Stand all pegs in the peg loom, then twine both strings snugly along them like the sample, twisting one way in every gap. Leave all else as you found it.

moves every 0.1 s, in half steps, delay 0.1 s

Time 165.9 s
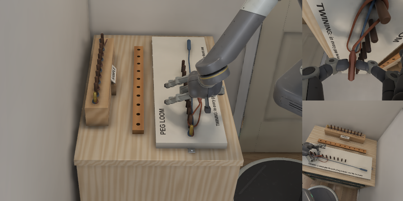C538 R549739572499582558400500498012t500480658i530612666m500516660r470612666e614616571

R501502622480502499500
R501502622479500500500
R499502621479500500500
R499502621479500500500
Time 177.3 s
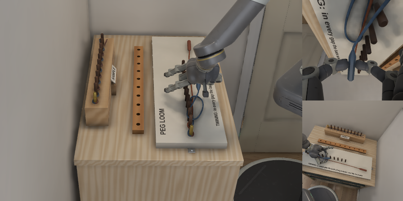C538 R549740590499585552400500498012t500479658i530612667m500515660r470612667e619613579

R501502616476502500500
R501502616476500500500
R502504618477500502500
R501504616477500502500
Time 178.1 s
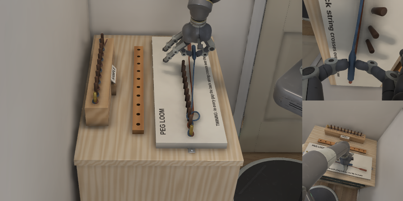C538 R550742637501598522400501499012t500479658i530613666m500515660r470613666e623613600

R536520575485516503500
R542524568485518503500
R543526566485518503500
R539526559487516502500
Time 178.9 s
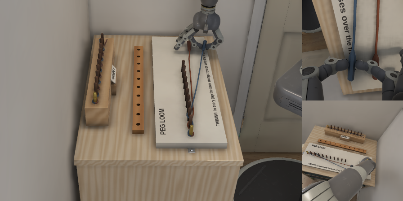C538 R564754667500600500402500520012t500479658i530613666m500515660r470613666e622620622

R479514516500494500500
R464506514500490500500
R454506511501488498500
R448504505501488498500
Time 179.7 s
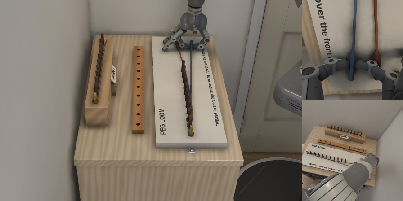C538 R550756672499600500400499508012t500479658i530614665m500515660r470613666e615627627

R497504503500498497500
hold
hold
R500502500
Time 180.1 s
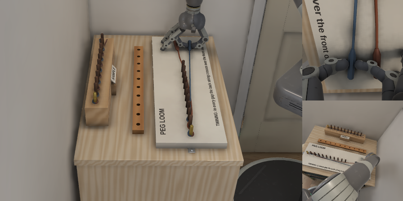C538 R549756673499600500400499506012t500479658i530614665m500515660r470613666e614627628

hold
Rm500499500
R500502497t500501500
Rt500499500i500499500m500501500
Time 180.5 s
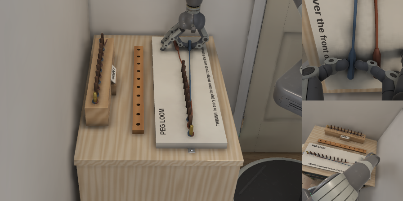C538 R549756673499600500400499506012t500479658i530614665m500515660r470613666e614627628

R500502497t500497500i500501500m500502500
Rt500496500i500500501m500504500
R498500496t500495500i500500501m500505500
R498498496t500495500i500502498m500508500r500505497
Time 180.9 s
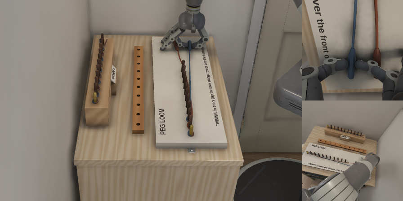C538 R549756673499600500400499506017t500477658i530616665m500517660r470614665e614627628

R497496497i500503497m500507500r500507495
R496492499i500505495r500510492
R490476499t500499500i500508493
R480462499500496500500
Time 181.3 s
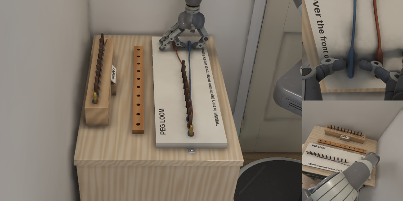C538 R548755673500600500400500506028t500473658i530617663m500524660r470620661e614627627

R462466499500486500500i500505496
R448480500500476500500
R445492500498476499500
R456494499500480500500
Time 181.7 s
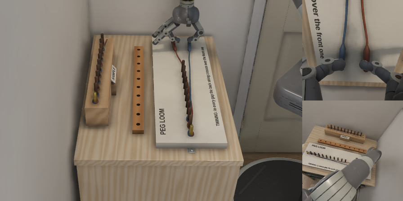C538 R540749672500600500400500496029t500472658i530624657m500525660r470624657e612628627

R476496500500488500500
hold
hold
R501502498
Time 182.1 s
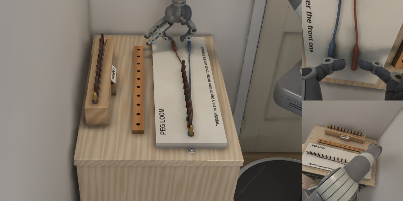C538 R534748673500600500401500486029t500472658i530625657m500525660r470624657e608631628

R498504499t500505500m500496500
R490524497500502500500m500495500
R483542496500504500500t500505500m500495500
R487544497500504500500t500504500m500495500
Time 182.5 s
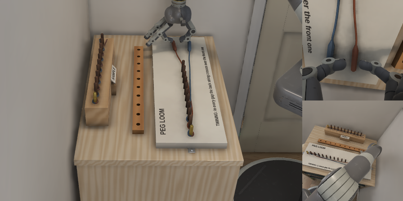C538 R534750672500600500401500487024t500475658i530625657m500522660r470624657e607633629

R496530499m500495500
R501514498t500503500m500495500
Rt500504500m500495500
Rm500495500
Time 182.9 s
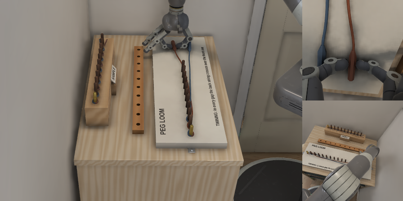C538 R532757672500600500401500489015t500479658i530625657m500517660r470624657e604636630

R500502500t500500499i500498502m500498499r500499501
Rt500500498i500494505m500497497r500493506
R500502500i500493506
R500494500t500503499i500492506m500496498r500492506
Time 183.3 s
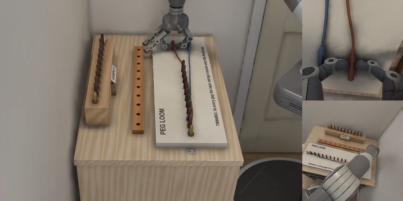C538 R532757672500600500401500489013t500479658i530621660m500515660r470621660e604636630

R501484498i500492506m500496499r500493505
R502470489502500501500i500492506r500493505
R508460475504502501500i500493505r500493505
R524456457514504502500
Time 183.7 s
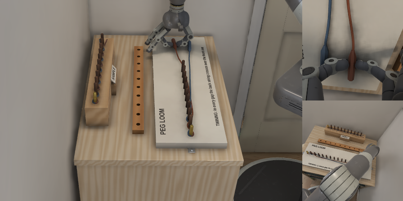C538 R533752669500600501401500489012t500480658i530611667m500515660r470612667e607632627

R542454444526508501500
R554452433533510502500
R560452427537510500500
R559458422540508500500
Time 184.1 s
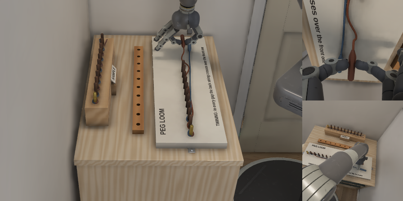C538 R542743658498598520400499495012t500480658i530609669m500515660r470609669e614620612

R555466418540506500500
R554472409541504498500e548472428
R555476399544502498500e541480440
R544480387538500498500
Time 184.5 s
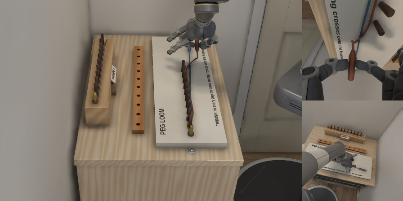C538 R554735639499587548400500499012t500480658i530609669m500515660r470609669e626610592

R524488376524500500500
R510496369511500499500
R505500365
R502500362
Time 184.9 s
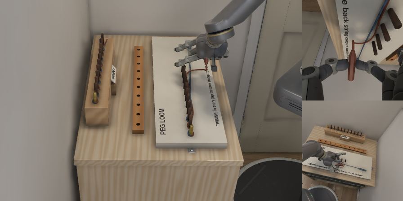C538 R559733609498579562400499498012t500480658i530609669m500515660r470609669e630609581

R501500364500502497500
R496504370
R489508380
R475516394
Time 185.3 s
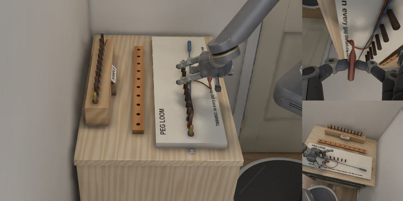C538 R559733584499579562400500498012t500480658i530609669m500515660r470609669e625611575

R458524411
R452526430
R460520448
R475512468
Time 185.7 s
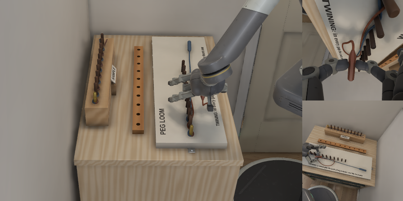C538 R549738564500579562400500499012t500480658i530609669m500515660r470609669e610619566

R488506487
hold
hold
hold
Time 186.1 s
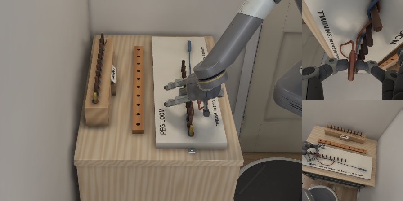C538 R548739562499579562400500499012t500480658i530609669m500515660r470609669e609621565

R480500502
R460502500t500502499
R448504500r500501499
R445504503i500501499
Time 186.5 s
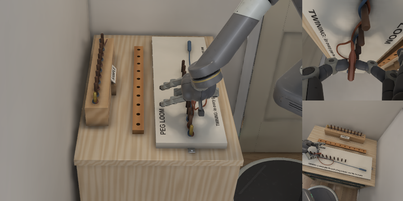C538 R541739562500579562400500499012t500480658i530609669m500515660r470609669e605624564

R454504516i500502499m500497499r500502498
R471502531
R495500540i500502499r500502499
R513498540i500501499r500502499
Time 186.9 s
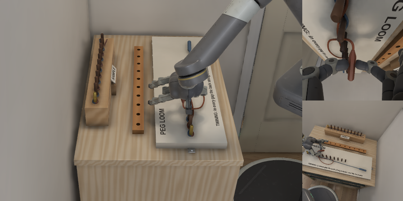C538 R534740568500579562400500499012t500480658i530611668m500515660r470611667e602625566

R533500529
R548500515
R553498511
R548496518
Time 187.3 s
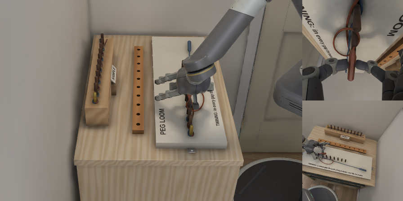C538 R542740572499579562400500499012t500480658i530612667m500515660r470612667e606622568

R534496537
R520496557
R511498580493500499500
R505500599483500499500
